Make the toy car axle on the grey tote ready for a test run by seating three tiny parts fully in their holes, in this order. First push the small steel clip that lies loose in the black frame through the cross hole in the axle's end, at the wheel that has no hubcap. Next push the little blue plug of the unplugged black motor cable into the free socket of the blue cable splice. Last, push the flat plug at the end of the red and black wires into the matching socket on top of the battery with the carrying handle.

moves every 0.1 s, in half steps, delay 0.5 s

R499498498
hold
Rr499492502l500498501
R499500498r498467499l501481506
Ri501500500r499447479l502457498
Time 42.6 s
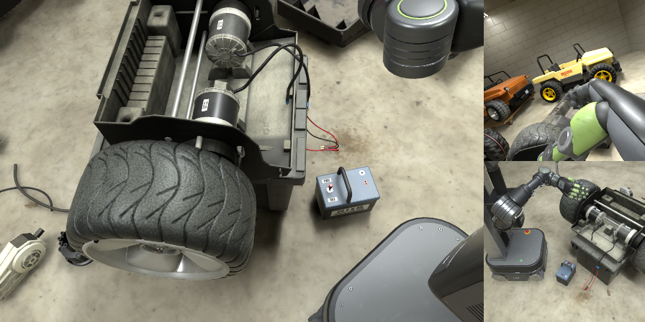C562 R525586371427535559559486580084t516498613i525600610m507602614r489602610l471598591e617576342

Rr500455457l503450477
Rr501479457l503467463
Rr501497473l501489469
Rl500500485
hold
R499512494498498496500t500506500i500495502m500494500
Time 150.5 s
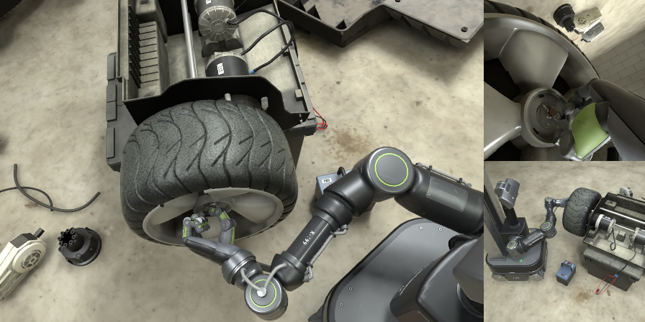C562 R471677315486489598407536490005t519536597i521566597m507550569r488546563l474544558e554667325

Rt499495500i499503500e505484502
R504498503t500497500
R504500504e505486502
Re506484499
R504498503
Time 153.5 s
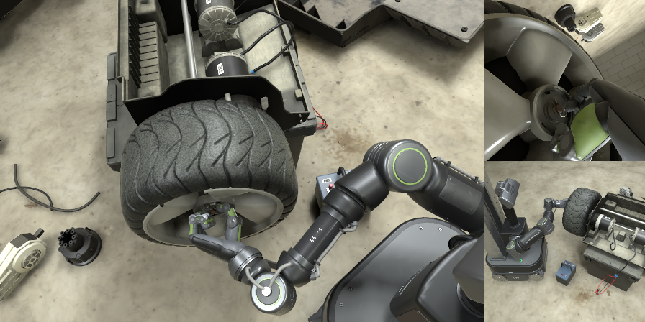C562 R473677316486489598407536490014t519530597i520571598m507550570r488546564l474544558e558656324

R508494471503492501500i500501500
R511492472504484500500
R512488476507476501500
R513486478509470500500
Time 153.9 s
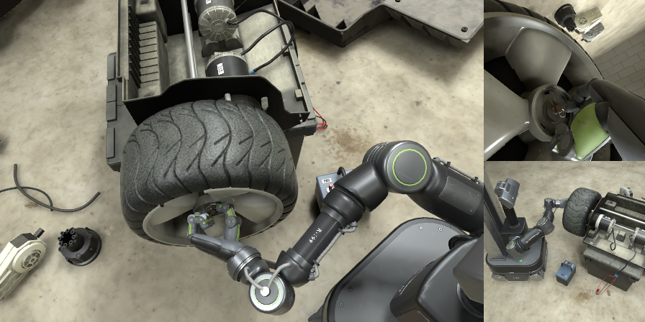C562 R473677316486489598407536490013t519530597i521569597m507550570r488546564l474544558e558656323

R514486479509470500500e526486534
R514486479509470500500
R512486480509470500500e531476527
R512484480509470500500e537466520
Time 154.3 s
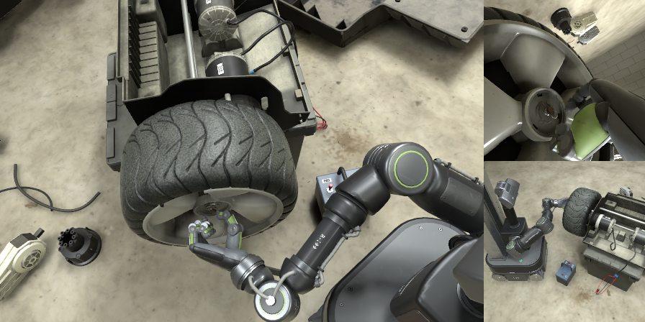C562 R474676310478487597408536484013t519530597i521570597m507550570r488546564l474544558e559654324

R510486484508474498500e533472517
R509490487506478499500
R505494493
hold
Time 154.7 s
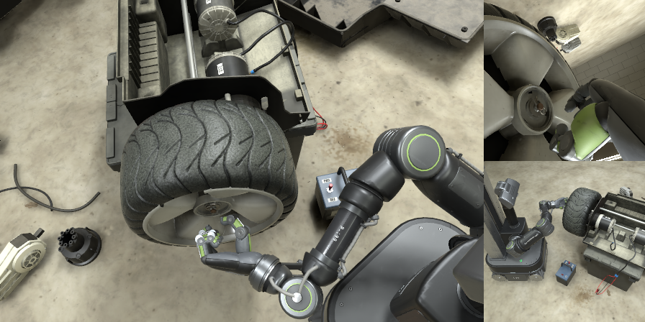C562 R476673306459481589413538468013t519530597i521570597m507550570r488546564l474544558e565650330

hold
R500498500500500500500
hold
R500496500
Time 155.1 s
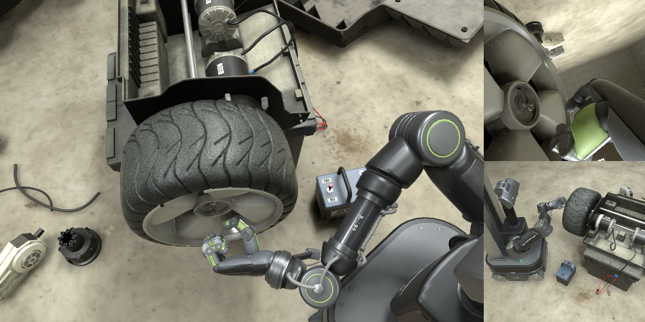C562 R478671303445477580419540456013t519530597i521570597m507550570r488546564l474544558e570647333

R500490500e500490500
R500480500e500480500
R500470500e500468500
R499462498e500460500
R501450497e502454499
R502442499e504452500
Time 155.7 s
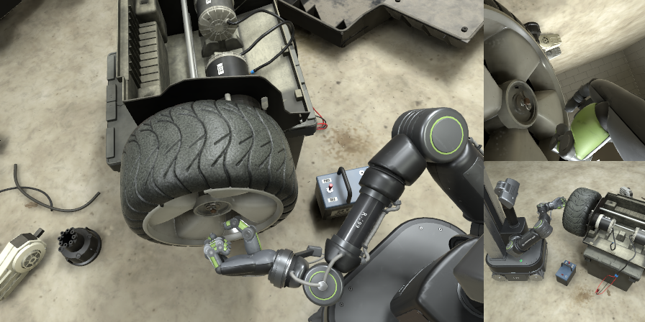C562 R478670302443477579420540455013t519530597i521570597m507550570r488546564l474544558e570646333

R500446500e504452500
R500452500e500454500
R500456500e498454501
R500452500e500452500
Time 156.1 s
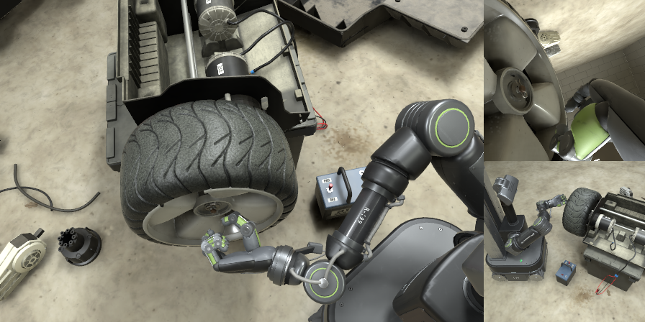C562 R478663302443477579420540455013t519530597i521570597m507550570r488546564l474544558e570639333

R500454500e500454500
R500454500e500456500
R500456500e500456500
R500454500e500454500
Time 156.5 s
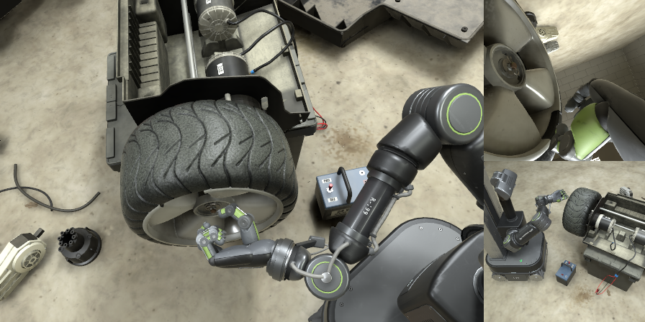C562 R478652302443477579420540455013t519530597i521570597m507550570r488546564l474544558e571629333

R500452500e500454500
R502454499e500454500
R500456500e500456500
R500458500e500456500
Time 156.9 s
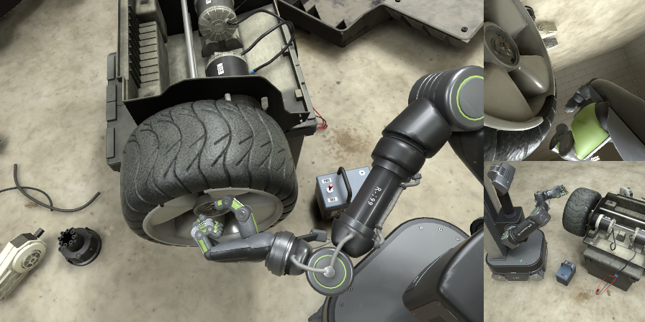C562 R478643302443477579420540455013t519530597i521570597m507550570r488546564l474544558e571620333

R500456500e500456500
R501456497e500456500
R501456497e500458500
R500456500e500458500
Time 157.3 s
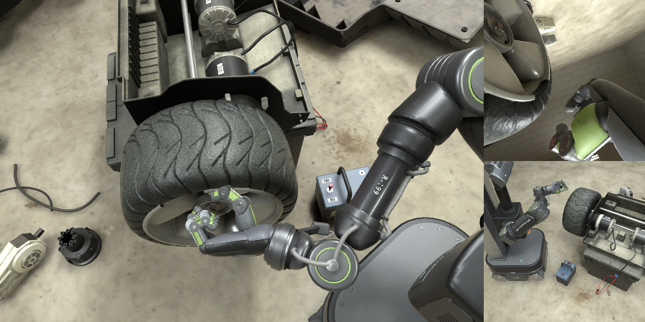C562 R478634302443477579420540455013t519530597i521570597m507550570r488546564l474544558e571611333

R500458500e500458500
R500456500e500456500
R500456500e500456500
R500460500e498458501
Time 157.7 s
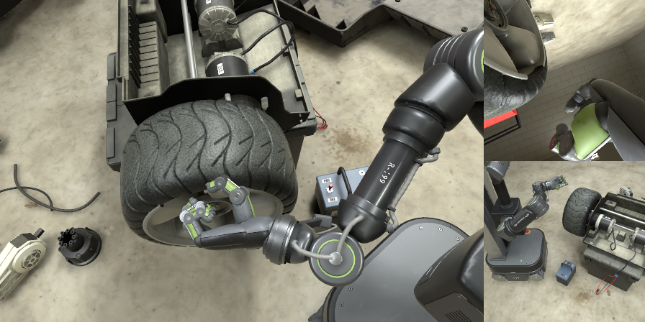C562 R478626302443477579420540455013t519530597i521570597m507550570r488546564l474544558e571602333

R500468500e496460502
R500478500e496470500
R500488500
hold
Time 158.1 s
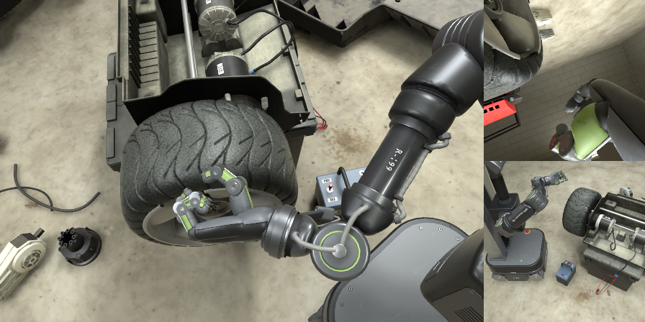C562 R478617302444477579420540455013t519530597i521570597m507550570r488546564l474544558e571594333

hold
Ri499501501m500500501
Rt499496506i499506507m499500508
Rt498486513i501516513m499507527
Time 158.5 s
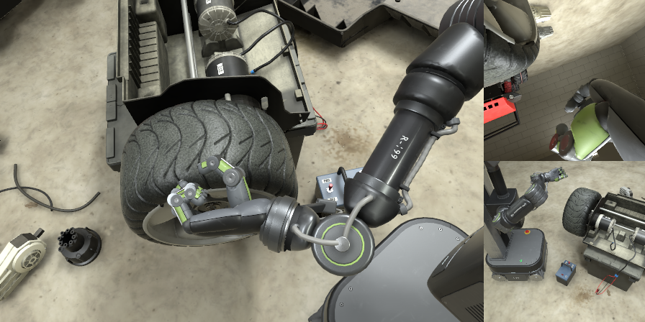C562 R478612303444477579420540455013t519530597i521570597m507550570r488546564l474544558e570588333

Rt498475515i503525511m499527540
Rt499474510i503523504m501543535
Rt500481504i503511500m501545517
Rt500490500i504505499m501529503
Rm501514499
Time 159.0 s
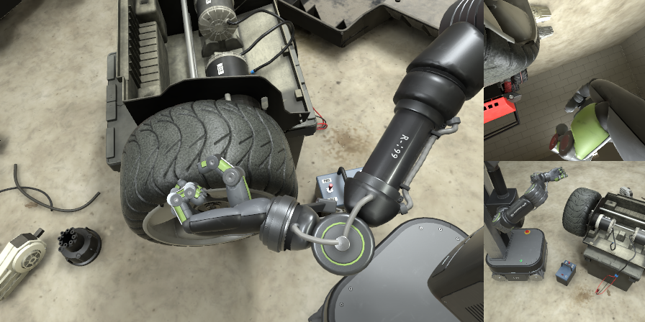C562 R478612303443477579420540455015t518530599i520572600m506550572r488546564l474544558e570588333

Ri502502500
R503500501498500501500t500504500i500497501m500496500
R507502510493504504500t500506500m500496500
R512502523483508506500i500495502m500496500
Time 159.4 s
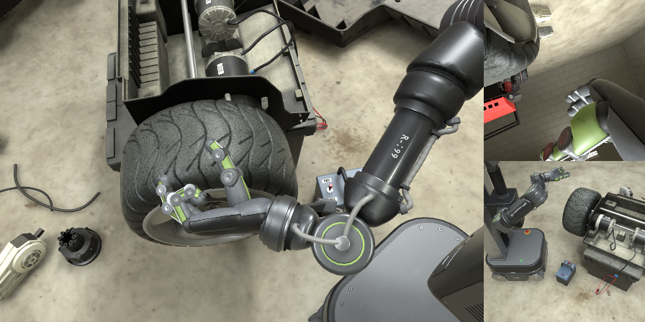C562 R478612303444477579420540455079t516501614i523598610m506594615r488546564l474544558e570588333

R518504536474514511500t500505500i500497501m500496500
R523506545469516514500t500509500i500495501m500495500r500500499l500500499
R524506548467518514500t500501500i500499500m500499500r499500500l500499500
R524506548466516513500t500506500i500498500m500497500r499500500
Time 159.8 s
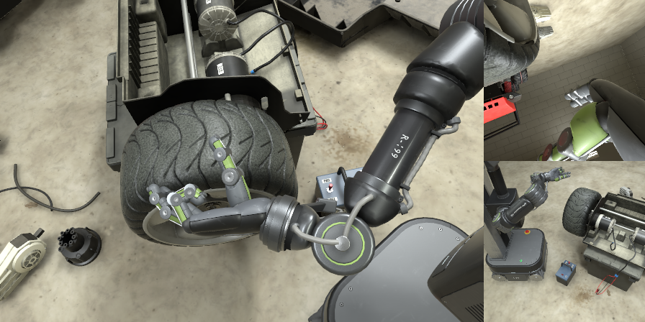C562 R478612303444478580420539455082t516501613i526598611m507599615r488546564l474544558e571588334

R524506548466518513500t500498500i500502500m500499500r500500501e522506527
R524506548466518513500e525502523
R523506549467518514500m500501500r501500500l500501500e525504523
R523506549467518514500e525512528
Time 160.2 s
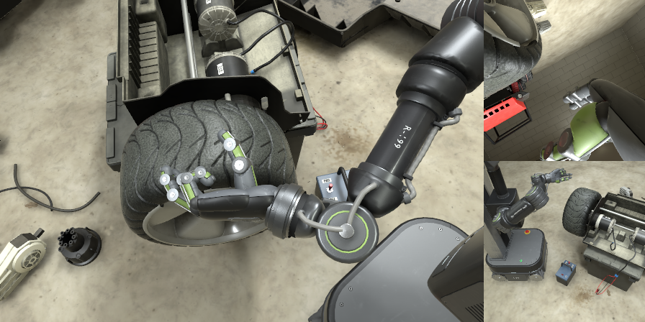C562 R482614310453489587414525456068t516509613i525592612m507594614r488546563l474544558e573590339

R524506548466518513500e526518529
R524504548466516513500e529520530
R525504550466516513500e531522529
R523504551467518514500
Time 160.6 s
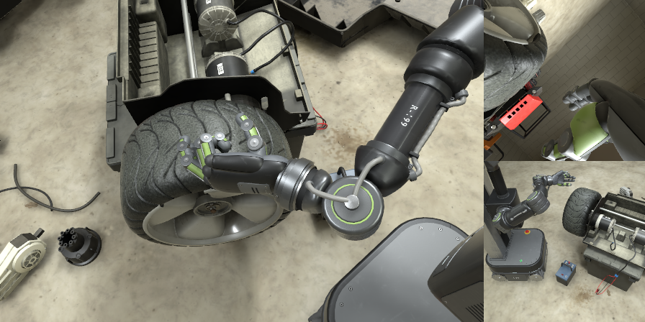C562 R487616320464506593407507463069t516508613i526593612m507593614r488546564l474543558e578591344

R523506551467518514500
R525506550467518514500
R524506548466516513500
R524506548466518513500
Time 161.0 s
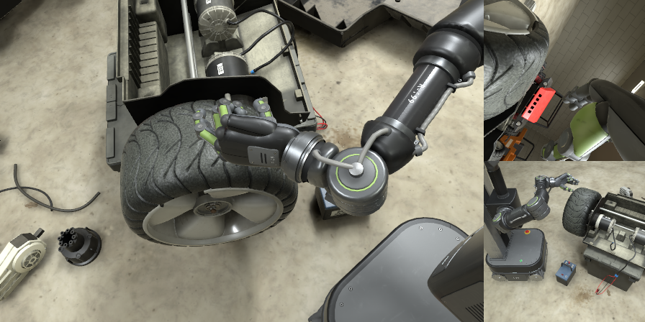C562 R492617330473525593404491474070t516507613i526593612m507594614r488546564l474544558e584595350

R523506551466518513500e536526522
R524504553468518512500e538528521
R524506553469516514500
R525506550467518514500
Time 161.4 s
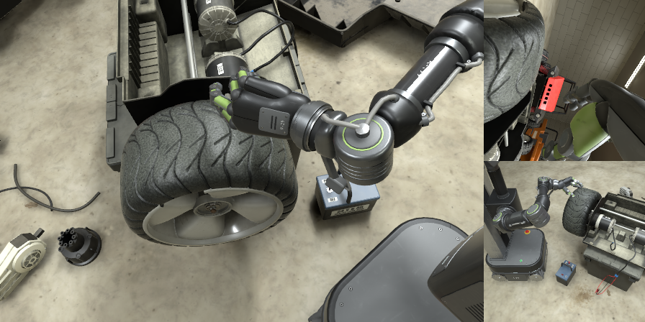C562 R497619340480544587403477490070t516507613i526593612m507594614r488546564l474544558e591599355

R525504550467518514500
R525506550466516513500
R524506553466516513500
R526506552466518513500
